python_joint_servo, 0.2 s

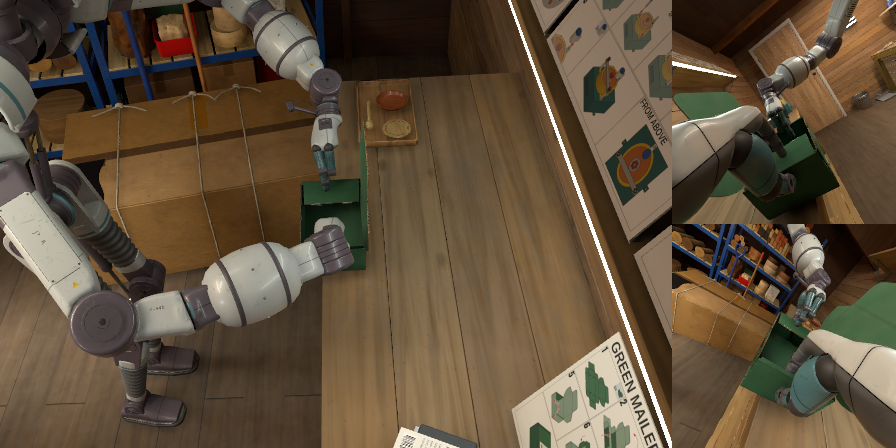R joints 54 39 -53 82 99 -67 -69, 667 -133 49, 1 17 -99, -3 99 17, 0, tips 22 47 152, 26 70 153, 9 56 78. L joints 76 50 -95 90 -24 35 83, 639 91 86, 7 -49 -87, -13 86 -50, 17, tips 21 -31 153, 23 -83 154, 9 -54 90. Torso joints 561. Base. Camera 826 -1171 1278, -9 68 -73, 100 8 -5
right.servo_j([0.935, 0.687, -0.930, 1.440, 1.726, -1.172, -1.203])
right.gripper.move(0.000)
right.move_thumb(0.022, 0.047, 0.152)
right.move_index(0.026, 0.070, 0.153)
right.move_middle(0.009, 0.056, 0.078)
left.servo_j([1.319, 0.880, -1.666, 1.577, -0.416, 0.605, 1.445])
left.gripper.move(0.017)
left.move_thumb(0.021, -0.031, 0.153)
left.move_index(0.023, -0.083, 0.154)
left.move_middle(0.009, -0.054, 0.090)
torso.move(0.561)
base.move(0.000, 0.000, 0.000)

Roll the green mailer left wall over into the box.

right.servo_j([0.934, 0.684, -0.930, 1.432, 1.730, -1.175, -1.207])
right.move_thumb(0.026, 0.076, 0.139)
right.move_index(0.029, 0.044, 0.141)
right.move_middle(0.009, 0.055, 0.080)
left.servo_j([1.331, 0.876, -1.679, 1.578, -0.427, 0.599, 1.459])
left.gripper.move(0.000)
left.move_thumb(0.022, -0.036, 0.152)
left.move_index(0.024, -0.080, 0.153)
left.move_middle(0.009, -0.054, 0.088)
